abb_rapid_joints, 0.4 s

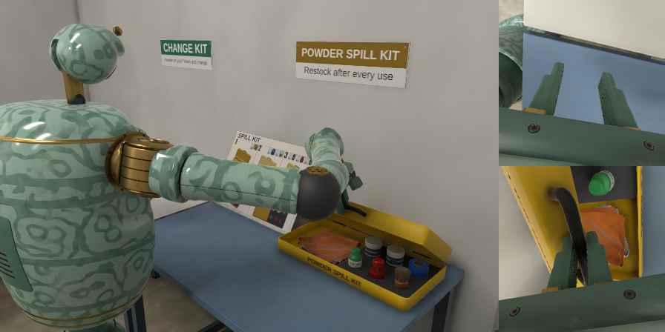R joints 80 71 -75 103 -137 86 107, 531 -414 199, 43 -7 -90, -89 13 -44, 12. L joints 65 63 -73 124 109 -110 -4, 373 277 111, 0 1 -100, 99 -14 -1, 40. Torso joints 376. Base. Camera -406 -864 653, 73 60 -31, 63 -78 -2
T_ROB_R: MoveAbsJ [80.3,70.7,-75.2,103.1,-136.9,85.8,107.3], vmax, fine, tool0;
T_ROB_R: g_MoveTo 11.9;
T_ROB_L: MoveAbsJ [65.3,62.9,-72.6,124.1,109.0,-109.8,-3.7], vmax, fine, tool0;
T_ROB_L: g_MoveTo 39.6;
Set_torso [376.4];
Set_base [0.0,0.0,0.0];

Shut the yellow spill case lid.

T_ROB_R: MoveAbsJ [70.1,74.9,-77.1,110.2,-139.9,76.8,117.1], vmax, fine, tool0;
T_ROB_R: g_MoveTo 8.9;
T_ROB_L: MoveAbsJ [65.3,62.9,-72.7,124.1,108.9,-109.8,-3.6], vmax, fine, tool0;
